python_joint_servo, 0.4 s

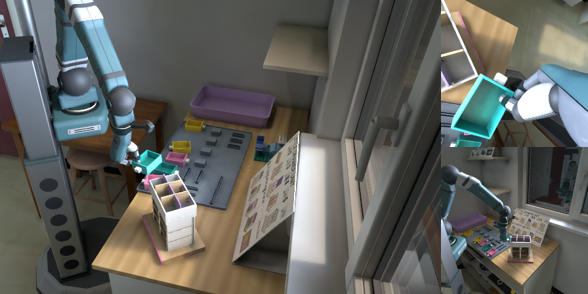R joints 75 15 120 55 77, 189 -345 239, 50 41 -76, -74 -26 -62, 0, tips 34 51 118, 20 48 122, 6 41 64. Torso joints 656. Base. Camera 49 -1319 948, 34 75 -56, 92 -38 5
arm.servo_j([1.311, 0.267, 2.095, 0.962, 1.352])
arm.gripper.move(0.000)
arm.move_thumb(0.034, 0.051, 0.118)
arm.move_index(0.020, 0.048, 0.122)
arm.move_middle(0.006, 0.041, 0.064)
torso.move(0.656)
base.move(0.000, 0.000, 0.000)

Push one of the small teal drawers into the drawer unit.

arm.servo_j([1.408, 0.351, 1.982, 1.014, 1.768])
arm.move_thumb(0.024, 0.058, 0.115)
arm.move_index(0.021, 0.046, 0.121)
arm.move_middle(0.005, 0.041, 0.065)
